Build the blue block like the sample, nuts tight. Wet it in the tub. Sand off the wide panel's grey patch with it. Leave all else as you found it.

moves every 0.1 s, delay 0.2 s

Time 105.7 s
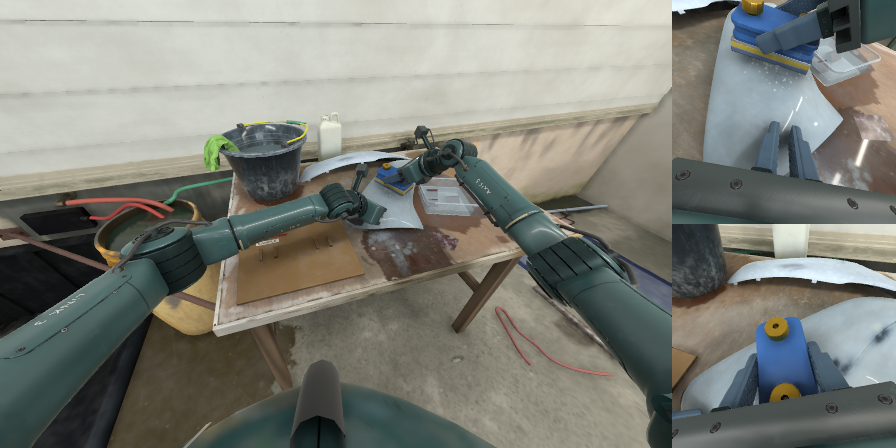C540 R543585410451559564572486568055e589567305 L534596380558555560571501430012e439563306

R487513484499501495500
R481516476499501493500
R480517475500501493500
R490515490498500495500
R505510514495500497500
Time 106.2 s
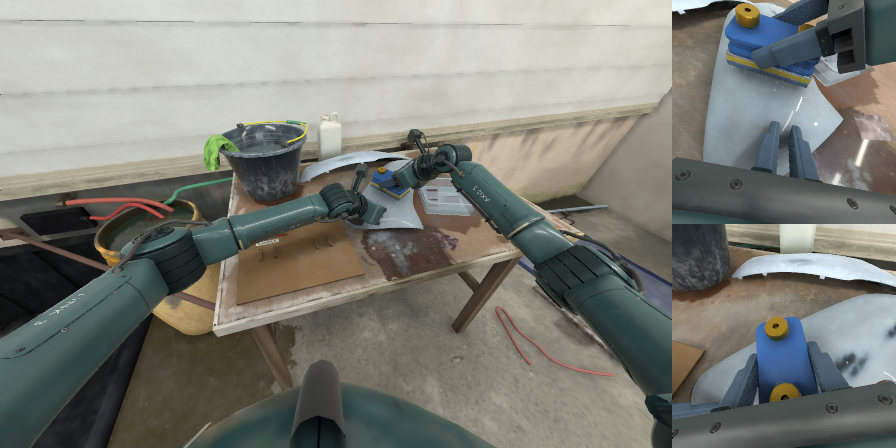C540 R537587403455561565571481567055e594571301 L534596380558555560571501430012e439563306

R515506530494501499500
R519505533495501500500
R511508515
R498513491500501499500
R489516475502500498500
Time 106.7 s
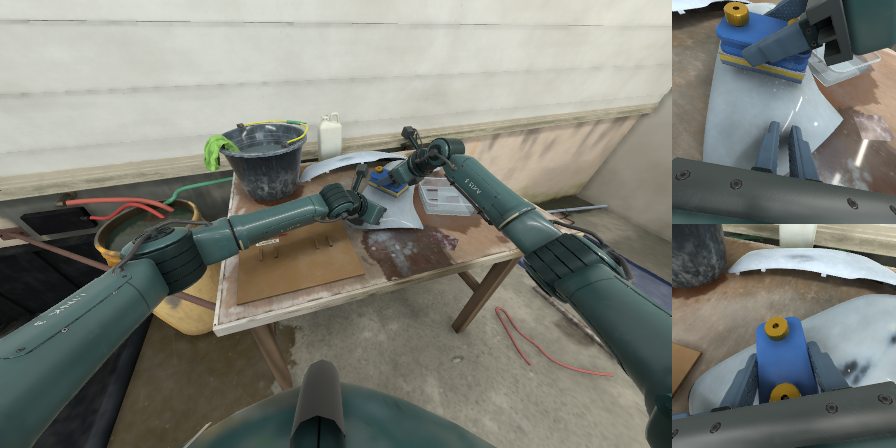C540 R540586410457565562571483568055e587565307 L534596380558555560571501430012e439563306

R489517471503500499500
R498513487501499501500
R512507510499499503500
R523504526497500504500
R525503530498500505500
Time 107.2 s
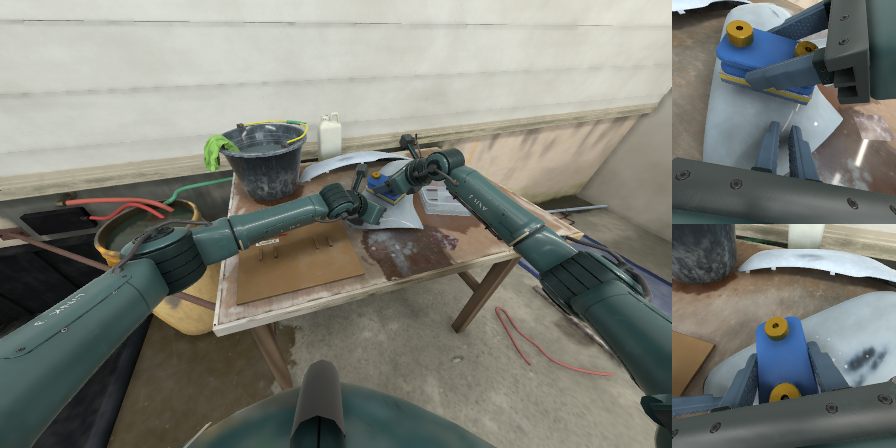C540 R535587401455561565571480568055e594570301 L534596380558555560571501430012e439563306

R516506513500500504500
R501511488502500503500
R492514473504500502500
R489515470504499501500
R497512486502499502500
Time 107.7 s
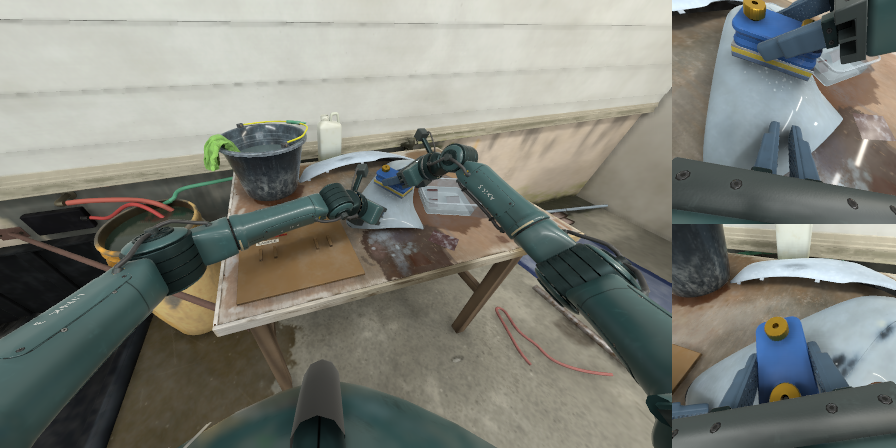C540 R541586404450556566572484568055e597572298 L534596380558555560571501430012e439563305

R511506511499499503500
R520503528496500503500
R520503532496500503500
R509507515
R496512491500501498500
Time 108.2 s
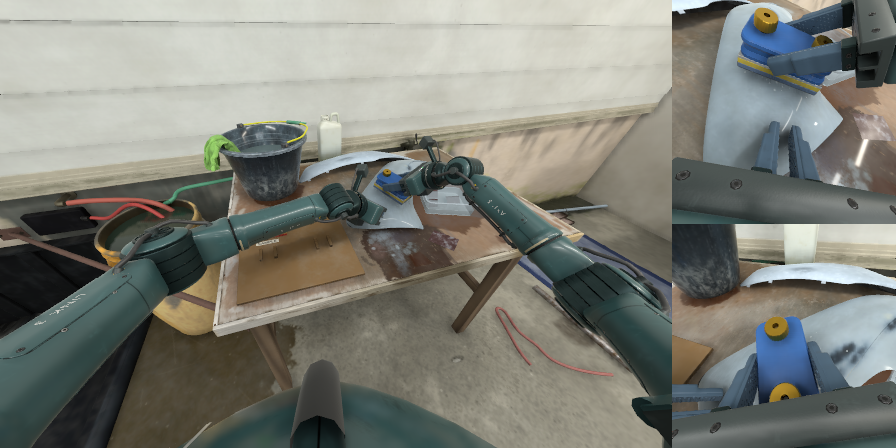C540 R544585405446552566572487568055e595571300 L534596380558555560571501430012e439563306

R485516476501501496500
R482517474501500496500
R490513491498500497500
R504508515495500497500
R512505532493501497500
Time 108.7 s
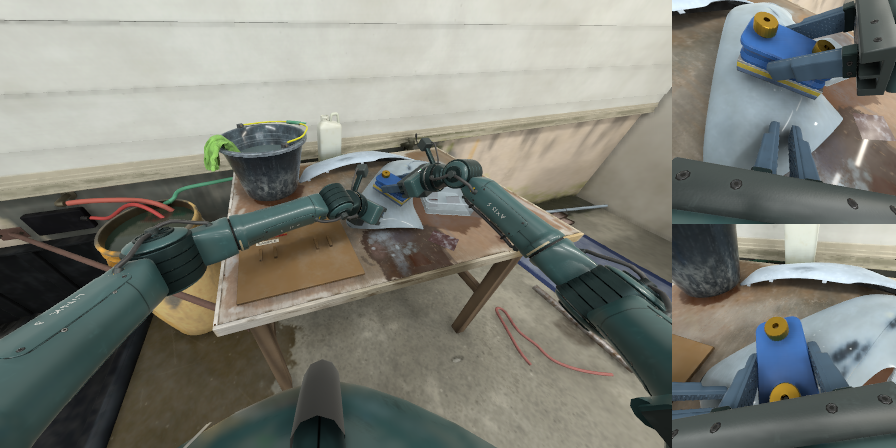C540 R539587398448552568572483568055e600574295 L534596380558555560571501430012e439563306

R514505536493501497500
R511507526495501498500
R506509513497501499500
R503510504
hold
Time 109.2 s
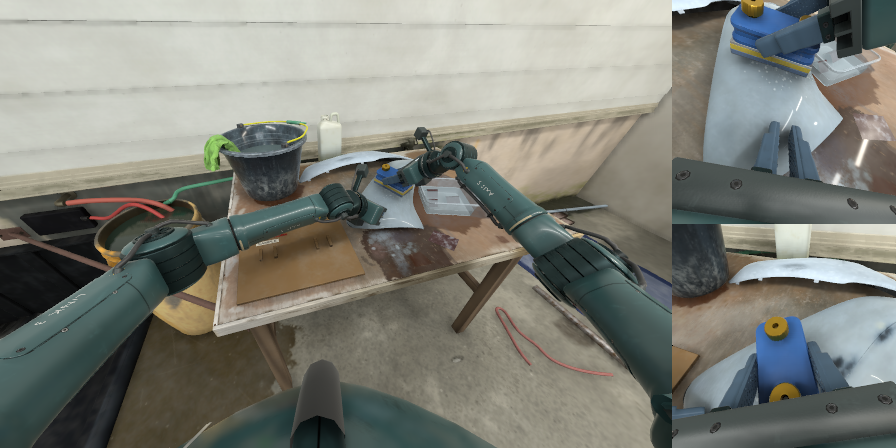C540 R543585410451559564572486568055e590566304 L534596380558555560571501430012e439563306

L499511500
R502504502 L499505500
R502496502499500500500 L499497500498500501540
R498485497500498501500 L497482499499500500540
R492474490500495502500 L492466497501499499540
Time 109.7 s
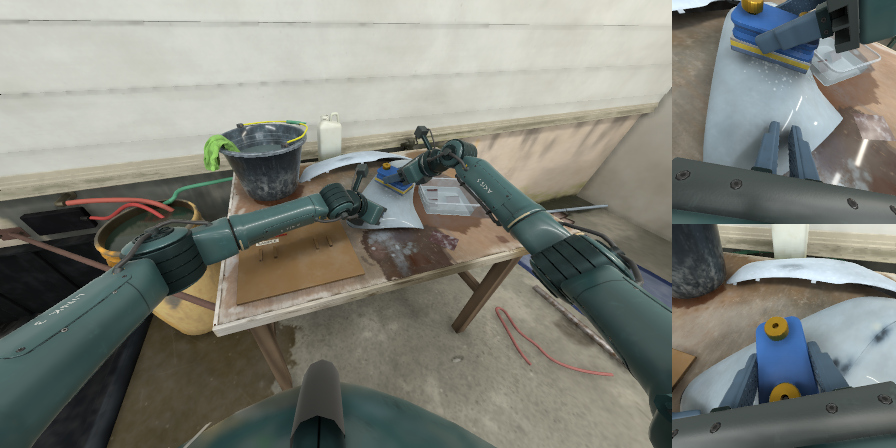C540 R543585411451560564572486568055e590565305 L534596380558556559572501430012e439563306

R484478478500490501500 L479468490501498500540e473485500
R476494468499486500500 L464482484500496500537e460492495
R471506460498483500500 L453490481500495500500
R469508458497481500500 L450493479500495500500
R470509457497480500500 L448493478499495500500
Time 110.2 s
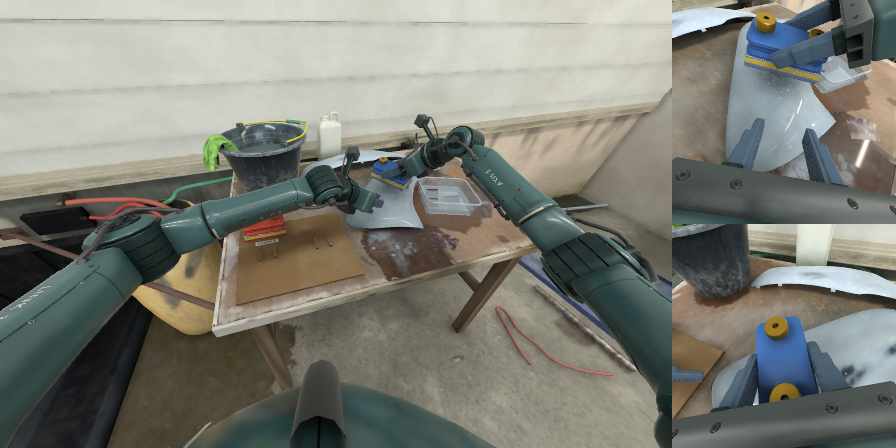C540 R536578399441560554560488579055e595565302 L523583374555555562574501433055e424557303

R469509457497480500500 L447494478499494500500
R469509457497481500500 L448493478500494500500e455495476
R469509456497481500500 L448494478500494501500
R471509457497481501500 L448494478499494501500
R471509457497480501500 L448494478499495500500
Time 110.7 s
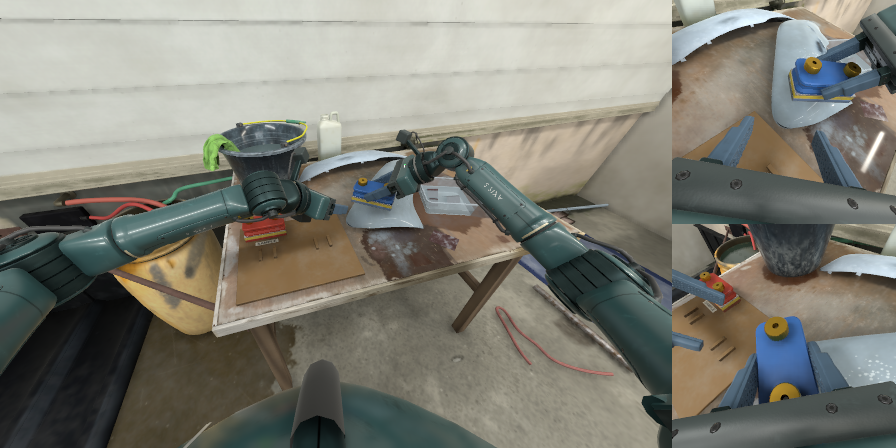C540 R520582376427562527529493595055e596570299 L496579363548555568581501441070e399556291

R471509457498480500500 L447493478499495500500
R471508456498481500500 L446494477499494500500e464487459
R472508457497481500500 L448493477499494500500
R472509457497481500500 L448493478500494500500
R475511462497483500500 L448493478500494500500
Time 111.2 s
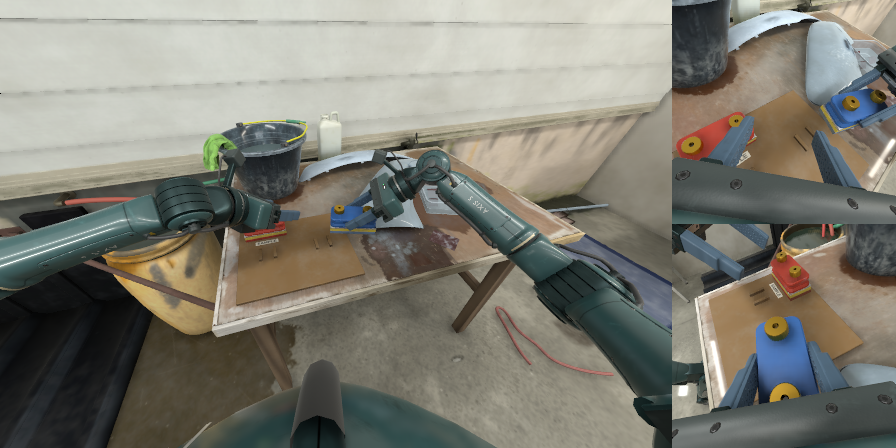C540 R502587353422562498495497600055e589575298 L465575352541557571586500450070e376551271

R480515469498486500500 L448493478499494501500
R488520481499491500500 L449493479499495501500
R495525491 L450493479500495500500
R499522498 L460495483500496500500
R501516500 L473496488500497500500
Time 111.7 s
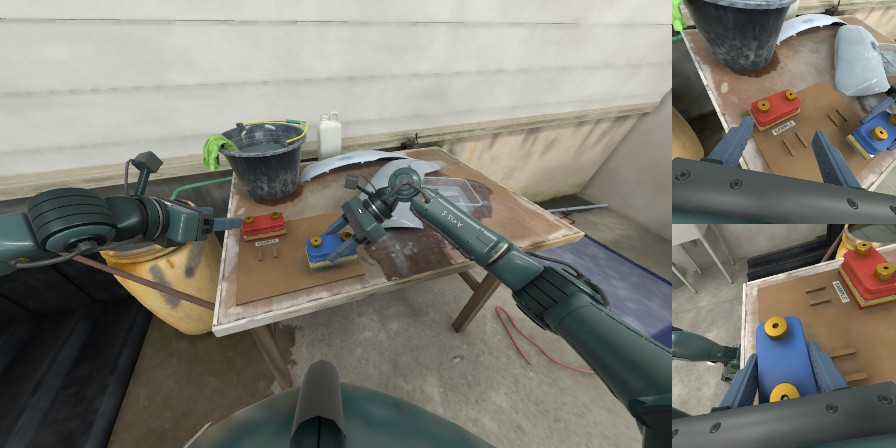C540 R492596338425562476470501596055e584580298 L437572340534557575591500459070e365543243

R501508501 L486498495
hold
R501504500 L499501501
hold
L500500500
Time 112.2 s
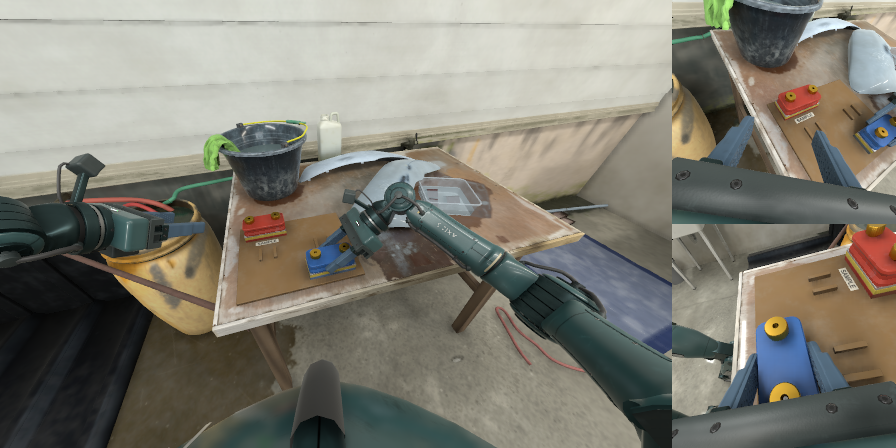C540 R494601337426562476470500595055e586582298 L429571335530557576593500463070e367541233

R500500500500500500500
hold
hold
hold
R500499500
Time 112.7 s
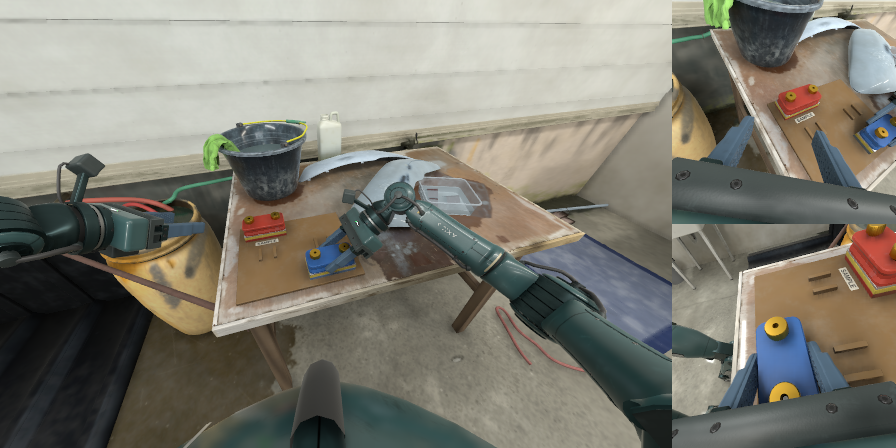C540 R494601337426562476470500595055e587581297 L430570335530557576593500463070e367540233

hold
hold
hold
hold
R500500500500500500521
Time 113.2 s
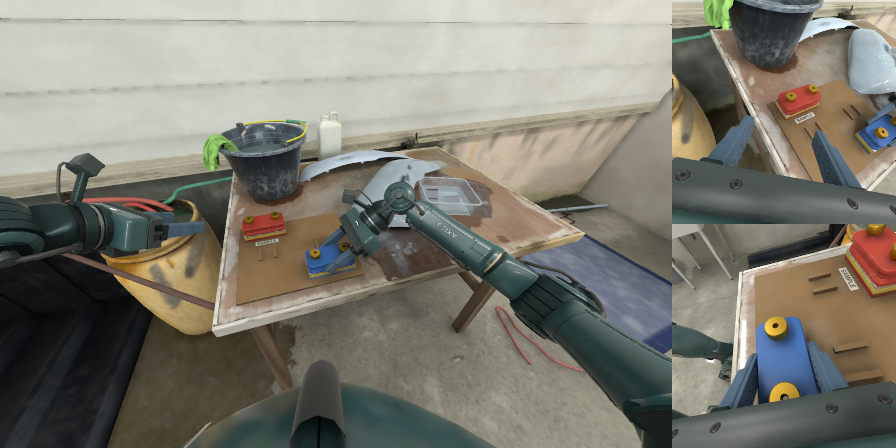C540 R494601337426563476470500595055e587581297 L430570335530557576593500463070e367540233

hold
hold
hold
hold
hold
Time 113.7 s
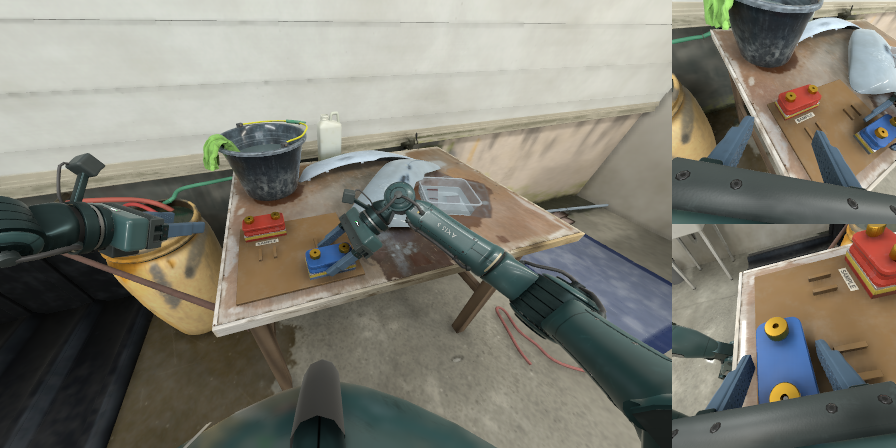C540 R494601337426562476470500595076e586581298 L429571335530557576593500463070e367541233

R502498500
R505494501499500500500
R510487503499502500500
R516478506500505500500
R521473508500509500500
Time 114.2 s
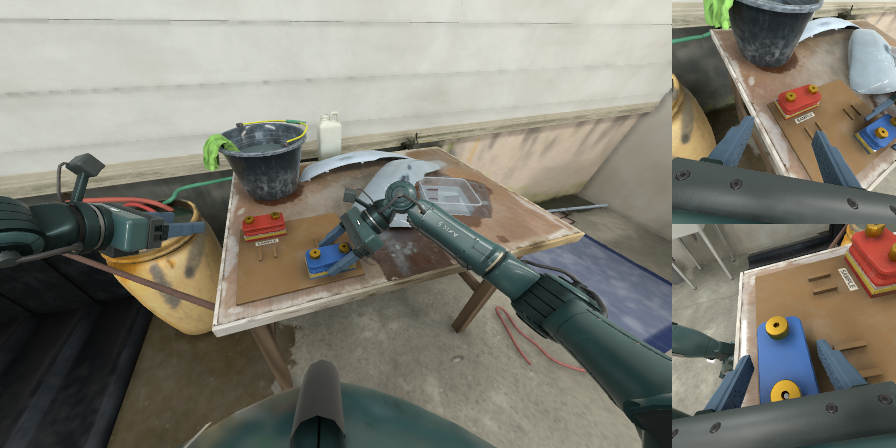C540 R493599338425562477471501596076e585580297 L427570336531557576593500462070e364540235

R523475510500513501500
R522481510500516501500
R521486510500517500500
R520487510500517500500
R520488510500517500500
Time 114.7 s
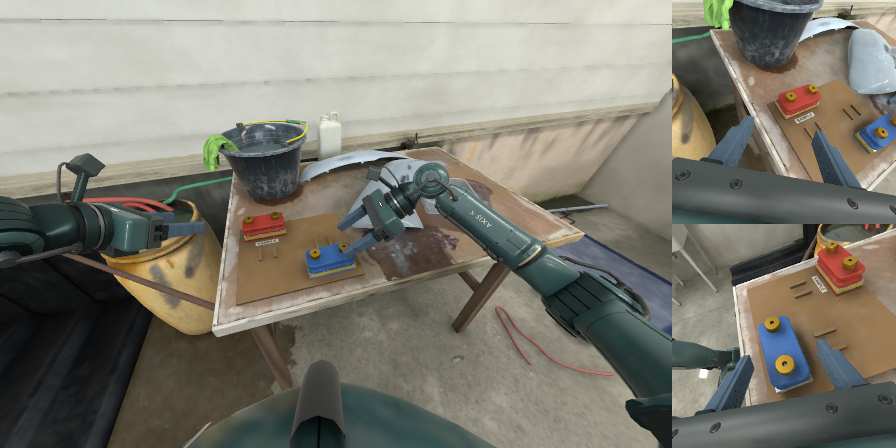C540 R504587342422562493492501600076e597576293 L427570336531557576593500462070e364540235

R520489509500517500500
R520489509500517500500
R518490508500515500500
R514492507500512500500
R509495504500508500500
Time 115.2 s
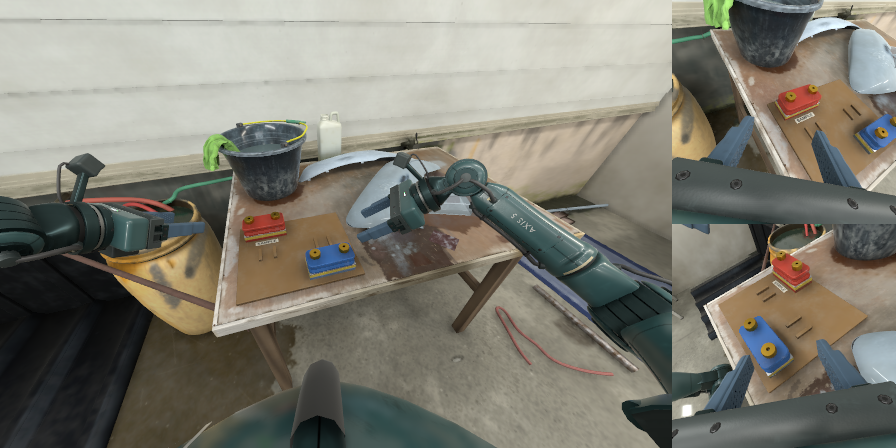C540 R518581347424562518523501597076e610572287 L430570335530557576593500463070e367540233

R504498502
hold
hold
hold
hold
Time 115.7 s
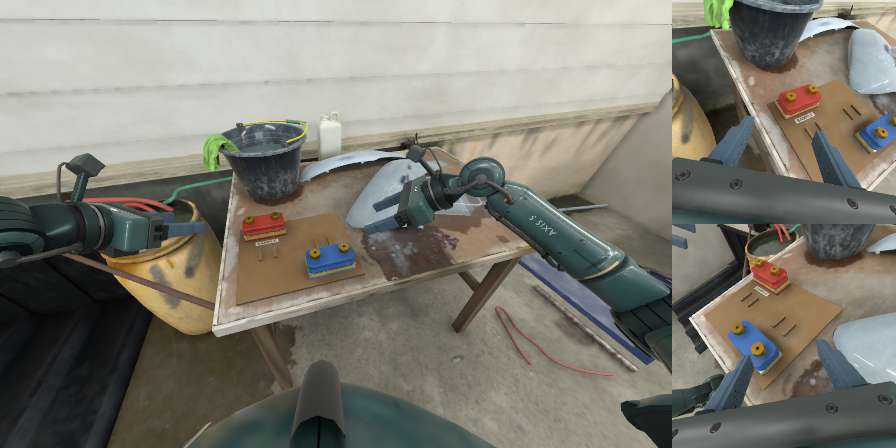C540 R518579349426562525533501594076e608571285 L427570336531557576593500462070e364540235

hold
hold
hold
hold
hold
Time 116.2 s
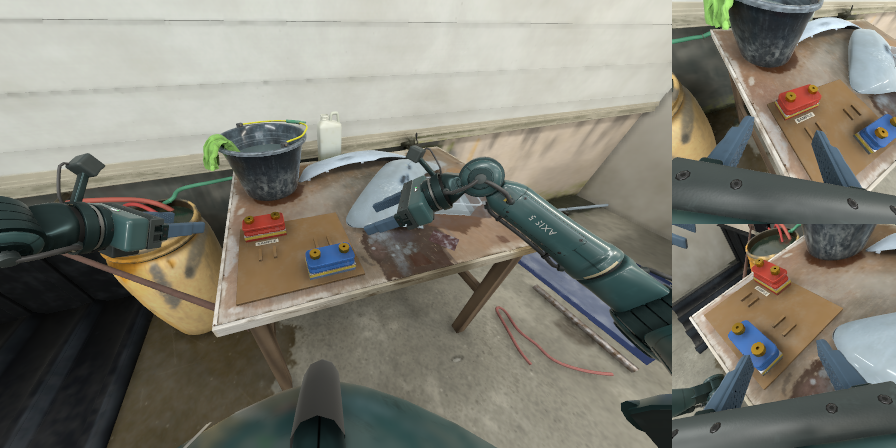C540 R518579349426562525533501594076e608571285 L427570336531557576593500462070e364540235

hold
hold
hold
hold
hold
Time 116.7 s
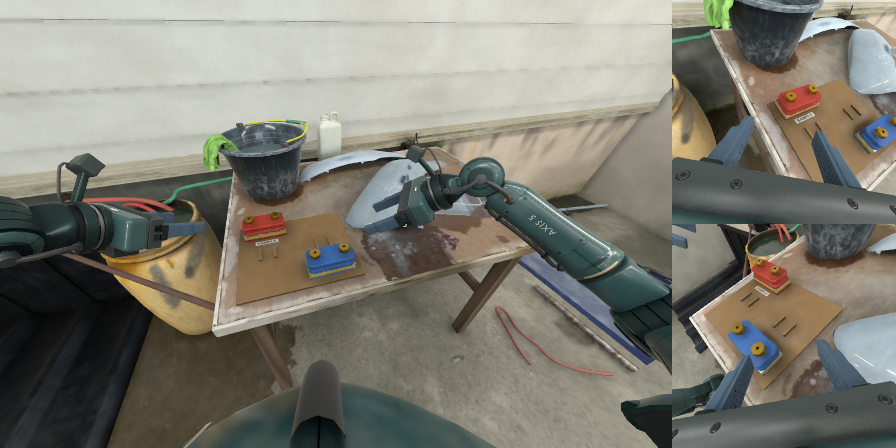C540 R518579349426562525533501594076e608571285 L427570336531557576593500462070e364540235

hold
hold
hold
hold
hold
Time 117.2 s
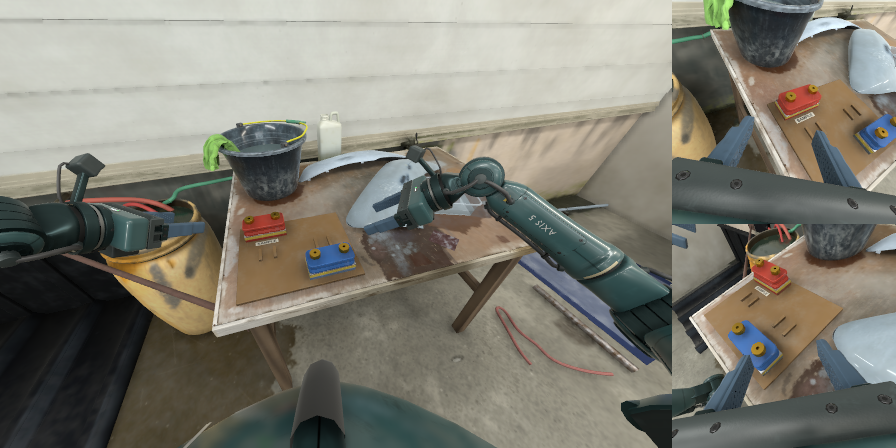C540 R518579349426562525533501594076e608571285 L427570336531557576593500462070e364540235

done
